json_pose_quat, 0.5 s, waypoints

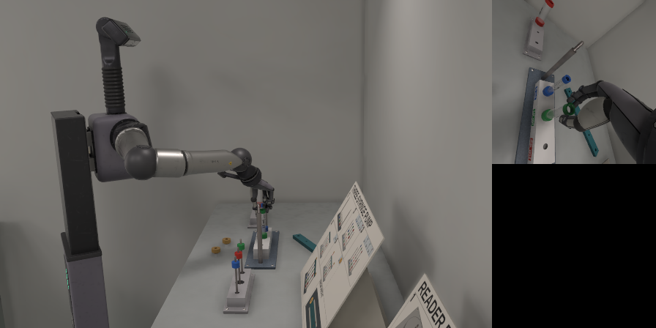R 407 -355 132, -2 0 -100, 94 34 -2, 23, tips 13 22 105, 20 57 105, 6 58 105, -8 34 54. Base. Camera -221 -1709 604, 39 90 -21, 91 -40 -4
{"arm": {"position": [0.407, -0.355, 0.132], "rotation": [0.007, -0.574, -0.819, 0.006], "gripper": 0.023, "thumb": [0.013, 0.022, 0.105], "index": [0.020, 0.057, 0.105], "middle": [0.006, 0.058, 0.105], "ring": [-0.008, 0.034, 0.054]}, "base": [0.000, 0.000, 0.000]}

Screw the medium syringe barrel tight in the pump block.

{"arm": {"position": [0.409, -0.354, 0.133], "rotation": [0.000, -0.449, -0.894, 0.000], "gripper": 0.017, "thumb": [0.013, 0.026, 0.104], "index": [0.020, 0.054, 0.105], "middle": [0.006, 0.053, 0.105], "ring": [-0.008, 0.034, 0.055]}}
